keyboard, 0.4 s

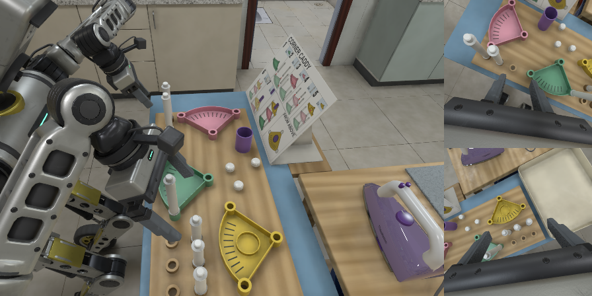R -53 391 257, 50 87 -4, -9 0 -100, 110. L -200 499 673, 43 89 16, 35 0 -94, 47. Camera 726, 3 72 69, 100 -4 0

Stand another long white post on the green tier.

L> d18 f26 w66 q13
